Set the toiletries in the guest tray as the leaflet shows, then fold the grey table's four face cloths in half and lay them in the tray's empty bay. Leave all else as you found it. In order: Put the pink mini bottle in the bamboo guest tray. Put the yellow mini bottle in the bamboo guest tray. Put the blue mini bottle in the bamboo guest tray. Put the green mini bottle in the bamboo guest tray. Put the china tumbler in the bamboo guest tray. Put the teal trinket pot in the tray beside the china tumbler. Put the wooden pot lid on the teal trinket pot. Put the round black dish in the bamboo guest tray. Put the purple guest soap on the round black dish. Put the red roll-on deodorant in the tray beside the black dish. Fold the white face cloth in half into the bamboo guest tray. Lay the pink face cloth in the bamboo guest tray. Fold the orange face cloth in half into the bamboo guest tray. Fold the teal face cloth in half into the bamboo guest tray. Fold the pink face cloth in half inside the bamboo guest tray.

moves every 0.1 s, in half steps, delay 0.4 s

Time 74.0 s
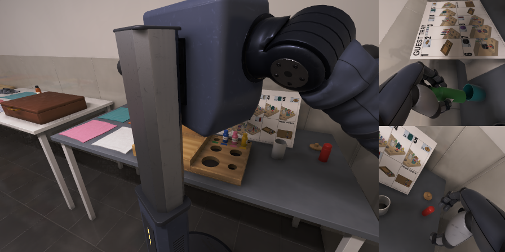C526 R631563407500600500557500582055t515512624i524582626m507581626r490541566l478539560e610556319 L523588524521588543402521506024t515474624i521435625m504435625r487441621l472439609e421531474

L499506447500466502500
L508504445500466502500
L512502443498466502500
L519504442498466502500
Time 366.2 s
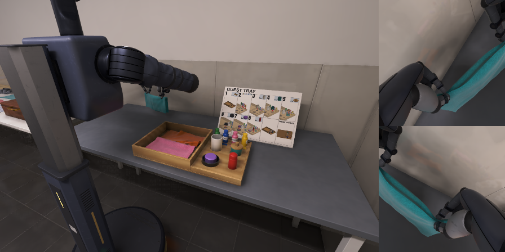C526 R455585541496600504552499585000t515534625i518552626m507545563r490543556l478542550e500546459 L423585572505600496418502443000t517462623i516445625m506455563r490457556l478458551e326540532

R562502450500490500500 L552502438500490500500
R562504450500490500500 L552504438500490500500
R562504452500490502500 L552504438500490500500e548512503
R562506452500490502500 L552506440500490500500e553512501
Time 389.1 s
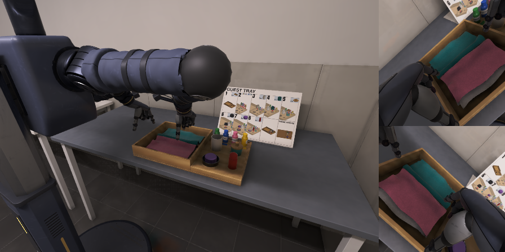C526 R487591426489599495521508597071t515488623i515605624m507543574r490541566l479539559e504513332 L441592447504599487440492420072t515512623i515394624m506457574r490460566l479461559e369563490

hold
hold
hold
hold
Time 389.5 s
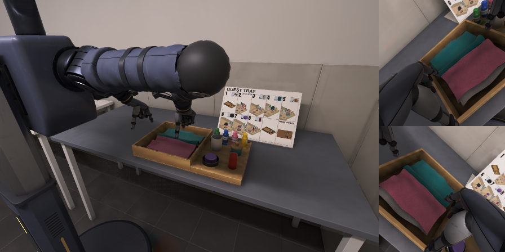C526 R487590426488599494521508597071t515488623i515605624m507543574r490541566l479539559e503512331 L440590447504599487441491420072t515512623i515394624m506457574r490460566l479461559e370561490

hold
hold
hold
hold
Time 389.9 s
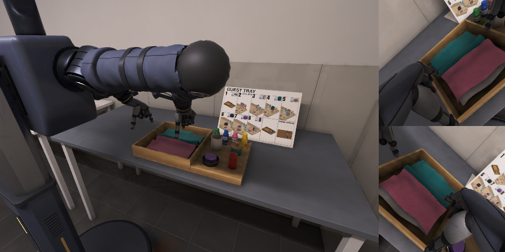C526 R487590426488599494521508597071t515488623i515605624m507543574r490541566l479539559e503512331 L440591447503599487441491420072t515512623i515394624m506457574r490460566l479461559e370561490

hold
hold
hold
hold
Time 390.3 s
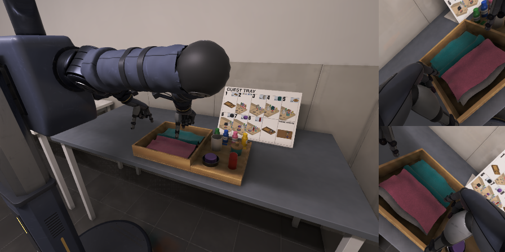C526 R487590426488599494521508597071t515488623i515605624m507543574r490541566l479539559e503512331 L440591447503599487441491420072t515512623i515394624m506457574r490460566l479461559e370561490

done
